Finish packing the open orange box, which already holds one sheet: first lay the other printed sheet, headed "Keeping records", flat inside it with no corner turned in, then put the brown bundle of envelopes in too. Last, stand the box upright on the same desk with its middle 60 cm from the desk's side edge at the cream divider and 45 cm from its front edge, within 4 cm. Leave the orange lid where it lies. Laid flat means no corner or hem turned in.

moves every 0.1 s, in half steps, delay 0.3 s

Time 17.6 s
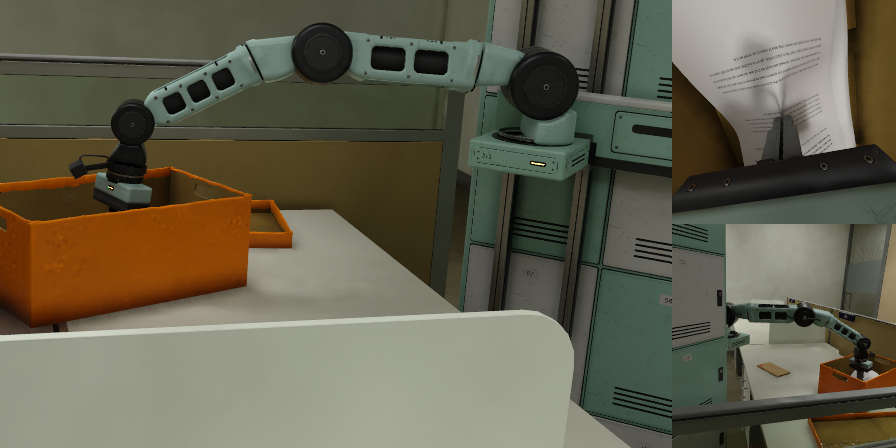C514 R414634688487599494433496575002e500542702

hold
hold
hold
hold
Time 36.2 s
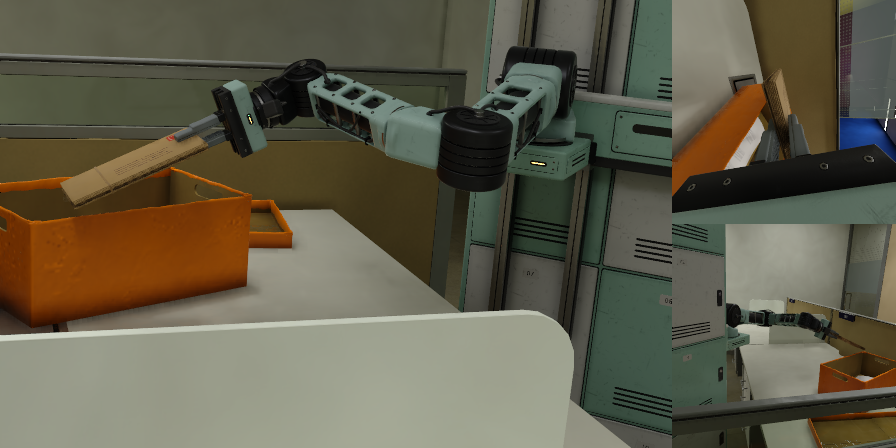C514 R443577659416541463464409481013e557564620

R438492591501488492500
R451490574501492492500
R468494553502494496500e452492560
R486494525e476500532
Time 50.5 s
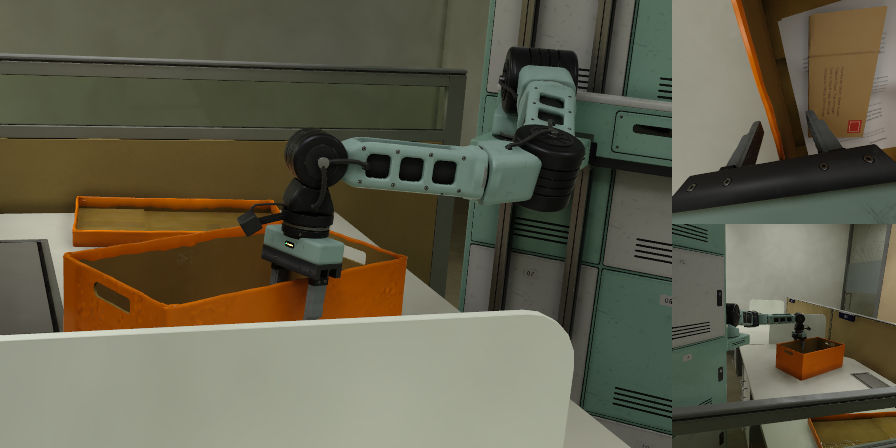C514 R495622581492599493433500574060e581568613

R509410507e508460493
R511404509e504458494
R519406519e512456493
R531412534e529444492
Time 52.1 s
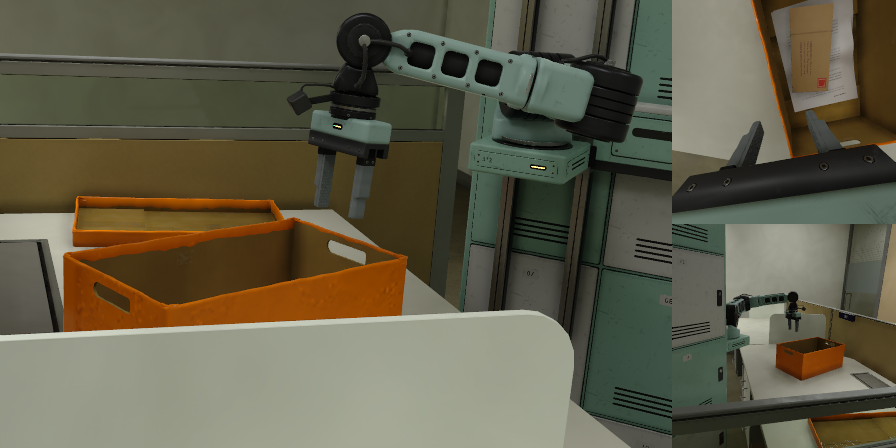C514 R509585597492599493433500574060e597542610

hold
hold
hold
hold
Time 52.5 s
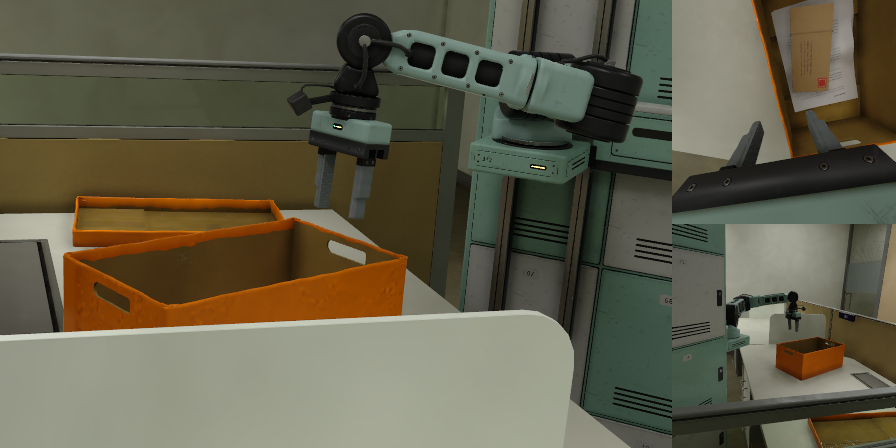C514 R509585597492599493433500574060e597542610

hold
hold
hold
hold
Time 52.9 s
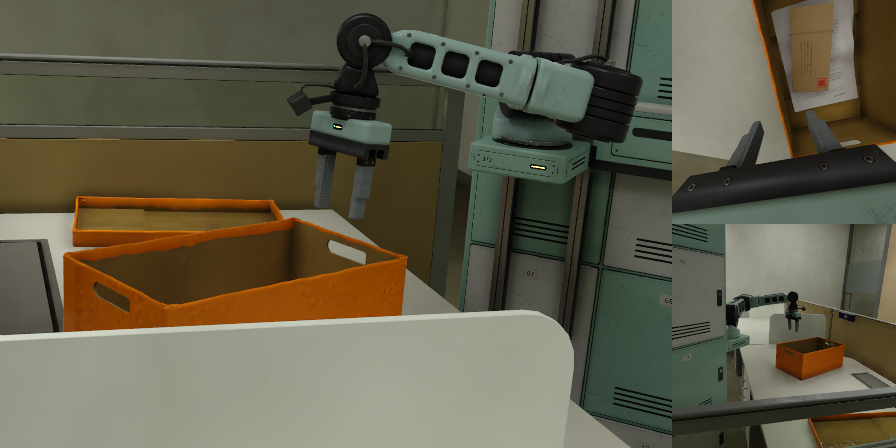C514 R509585597492599493433500574060e597542610

done
